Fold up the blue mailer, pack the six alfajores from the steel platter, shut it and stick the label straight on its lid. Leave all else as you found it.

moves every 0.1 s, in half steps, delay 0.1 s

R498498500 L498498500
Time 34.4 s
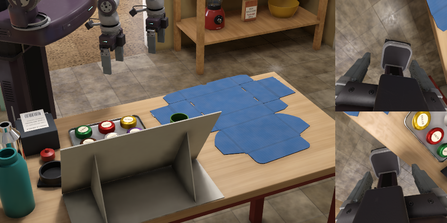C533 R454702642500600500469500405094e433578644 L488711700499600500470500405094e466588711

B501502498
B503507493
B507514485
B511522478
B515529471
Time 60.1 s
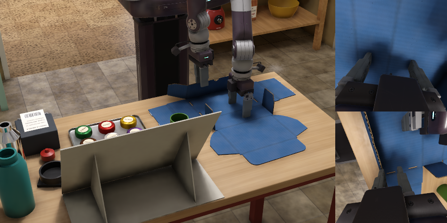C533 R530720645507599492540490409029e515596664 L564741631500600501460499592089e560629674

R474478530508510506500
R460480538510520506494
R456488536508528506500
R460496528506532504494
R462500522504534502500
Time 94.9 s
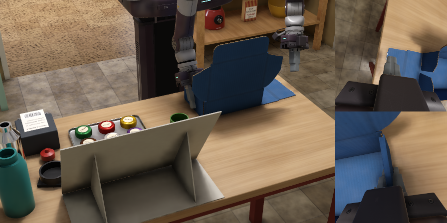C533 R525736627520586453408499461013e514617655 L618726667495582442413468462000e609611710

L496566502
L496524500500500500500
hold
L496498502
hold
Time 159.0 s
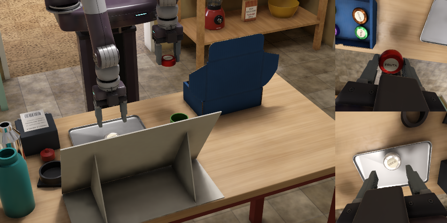C533 R456720580500600500407500464068e439606617 L505695642499600499407499464055e501574672

R500498500500500500500 L584468564
L578470560
L548480538
L516492516
hold
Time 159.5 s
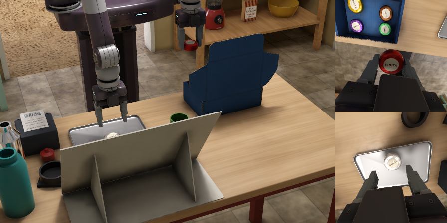C533 R456720580500600500407500464068e439606617 L520689653499600500407499464055e508568682

hold
R498498502
hold
hold
R498498502
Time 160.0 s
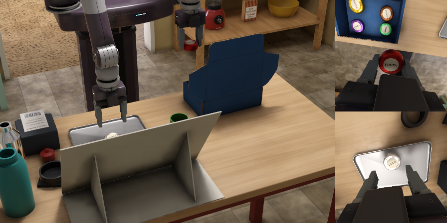C533 R456720580500600500407500464068e439606617 L520689653500600500407500464055e508569682

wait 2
R498498502
hold
R498518502
R494552502
R492568504
R496556502
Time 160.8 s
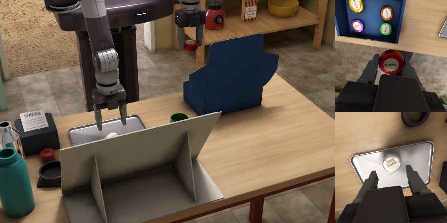C533 R455727580500600500407500464068e440613614 L520689653500600500407500464055e508569682

R498542502498500500497
R498536504
R500526502
R500510502
hold
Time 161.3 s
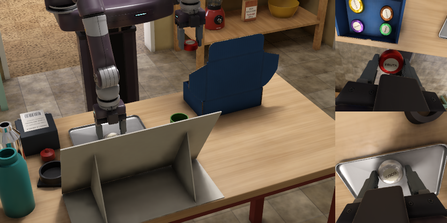C533 R455738580499600500407499464065e440621613 L520689653500600500407500464055e508568682

R498498502
R498500502500500500497
hold
R500498502500500498497
R500498502500500498497
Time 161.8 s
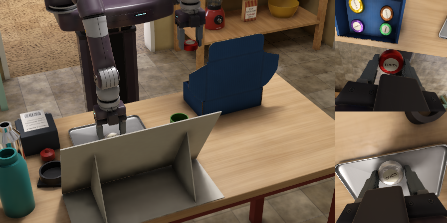C533 R455738580500600500407500464060e440621613 L520689653500600500407500464055e508569682

R498498502500500500497
R498498500500500500497
hold
R500498502500500500497
hold
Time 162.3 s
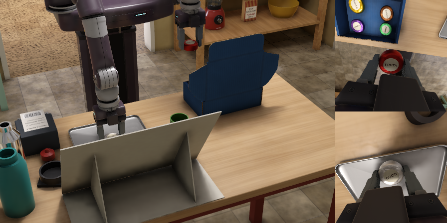C533 R455738580500600500407500464056e440621613 L520689653500600500407500464055e508569682

hold
R500498502500500500497
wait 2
R498478500
R498454500
R500438502
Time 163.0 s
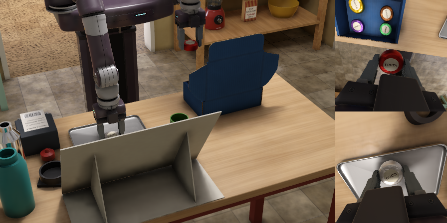C533 R455733580500600500407500464055e440617614 L520689653500600500407500464055e508569682

R500430502
R500422502
R496418506
R480428528
R462438554
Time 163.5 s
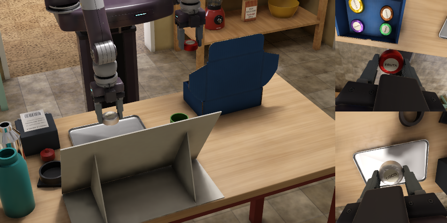C533 R454714583500600499407500464055e437599619 L520689653500600500407500464055e508569682

R452446568
R452446568
R452446566
R452446568
R454448568
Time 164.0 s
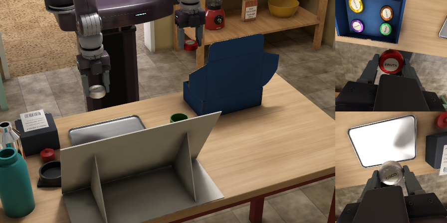C533 R441699601501600499407500464055e428581632 L520689653500600500407500464055e508569682

R454448568
R452446570
R454450566
R472470542
R490490516
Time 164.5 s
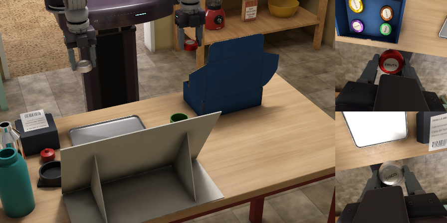C533 R431687617501600499407500464055e420568647 L520689654500600500407500464055e508569682

hold
hold
hold
hold
B500503500
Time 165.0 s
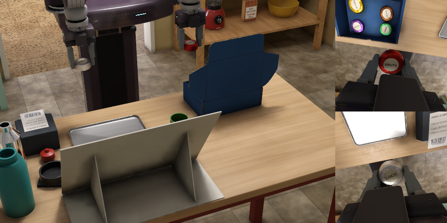C533 R431687617500600500407500464055e420568647 L520689653500600500407500464055e508569682

B498513502
B496527503
B495540505
B493550506
B492558507
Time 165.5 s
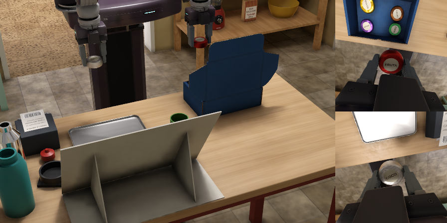C533 R446687624500600500407500463055e435568655 L535689662500600500407500463055e523569691

R500498502 B492561507
B492559507
B492554507
B493547506
B495536504
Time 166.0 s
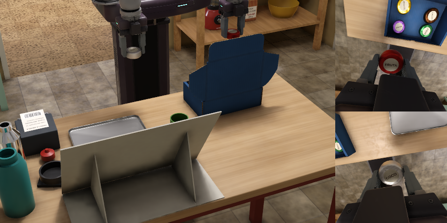C533 R476687640500600500408500460055e463568669 L563689680499600500408500460055e550569707

B497522503
B499509501
hold
hold
L500498502
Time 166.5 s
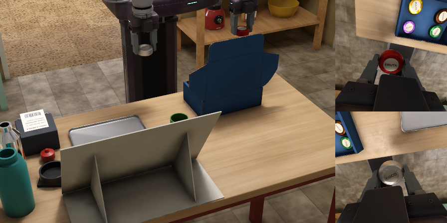C533 R480688642500600500408500460055e468568672 L567689682500600500408500460055e555569711

hold
hold
hold
hold
R506500502498498498500 L500500500500504500500
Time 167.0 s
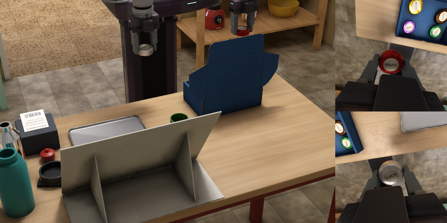C533 R480687642500600500408500460055e468568672 L568689683500600500408500460055e555569711

R552510510492484492500 L514514492500524500500
R602522518486468486500 L530530482500546500500
R626526522482460484500 L540538478500558498500
R630526524480458482500 L540536478500558498500
R630524524480458480500 L538534478500558498500
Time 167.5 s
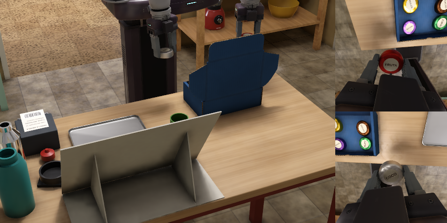C533 R506693646512599489423502437055e481573674 L576697678500600501400500499055e562575703

R626522524480460480500 L532532480498554498500
R630520526480460480500 L520520488498534498500
R624518526482462482500
R580508518490474486500 L500498500500502500500
R528498508
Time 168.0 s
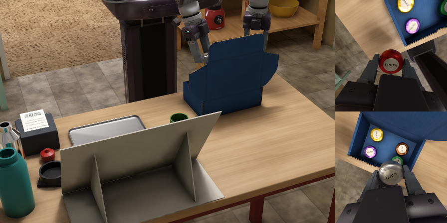C533 R536700651530593481447500415055e489586682 L581701675500600500403500525055e566580699

hold
hold
hold
hold
R502498500
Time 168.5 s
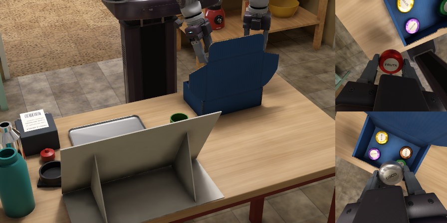C533 R536700651532593481448501415055e487587683 L581701675500600500403500525055e566580699

hold
R500498500 L496498500
hold
hold
hold
R526522480
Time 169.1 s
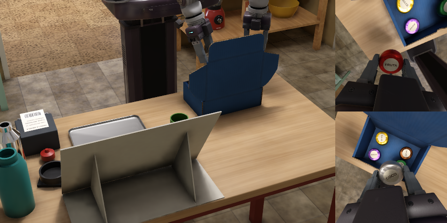C533 R537700651532593481448501415055e488587683 L580701675500600500403500525055e566580699

R554548456
R566560448
R564562452
R546566466
R526570480
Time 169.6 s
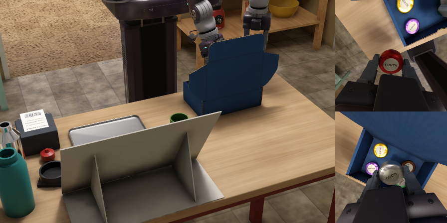C533 R551714639532593482448501415055e502604672 L581702674500600500403500525055e566580699

R510572492
R502572500
R500562502
R498548502
R498538502
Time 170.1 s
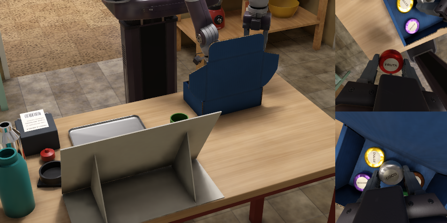C533 R553732637532593481448501415055e504621670 L580701675500600500403500525055e566580699

R498532500498500500507
R498518500
hold
hold
hold
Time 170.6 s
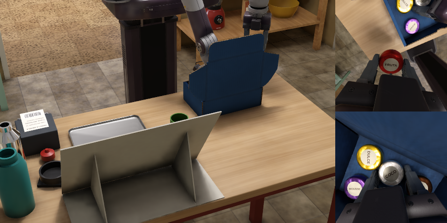C533 R553738637532593480448500415062e505626670 L580701675500600500403500525055e566580699

hold
R498496502
R498480502
R498462502
R498444502
R498430502
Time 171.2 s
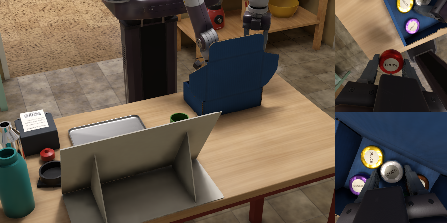C533 R553731637532593480448500415062e505619670 L580701675500600500403500525055e566580699

R498420500
R492422498
R458444482
R420468464 L492500498
R398480456 L460512478
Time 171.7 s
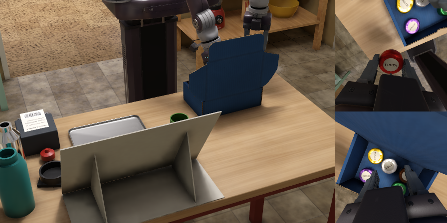C533 R545715634532593480448500415062e495605671 L580702675499600500403499525055e566580699

R396482456e422492494 L428526456
R398478456 L414532446
R404470458 L412534444
R432440470e458450498 L410534446e470520470
R462412484e486460496 L412538448e446538452
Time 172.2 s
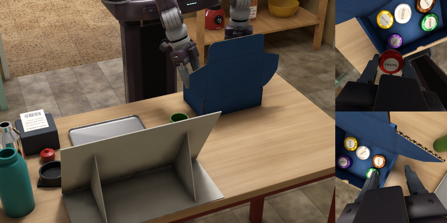C533 R521706623533592480448500414062e477599672 L559710661500600501403500525055e553588687

R484396494 L428550456
R494398500 L446558468
R498434502 L470538482
L488512494
R500496502
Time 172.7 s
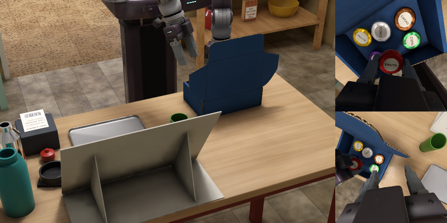C533 R519686622532593480448500415062e472587677 L547721653501600501403500525055e545598678

R500498502502500500500
hold
hold
L500532502
L500564502
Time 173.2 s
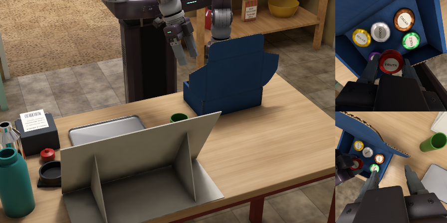C533 R518686622532593481448500415062e472587677 L547723653500600501403500525055e545600677

L500568500
L498556502
L498546502
L498538504498500500507
L500522504
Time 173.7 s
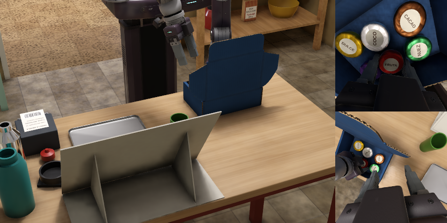C533 R519686622532593481448500415062e472587677 L547739653500600501403500525060e545614673

hold
hold
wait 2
L500494502
L500480502
L500462502
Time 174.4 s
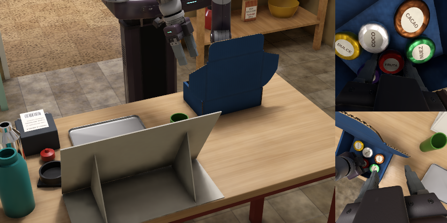C533 R519686622532593481448500415062e472587677 L547739653500600500403500525062e545613673

L500444500
L500430500
L500422500
R504500508500500500497 L500418502500498500497
R522514538 L502410504492484500500
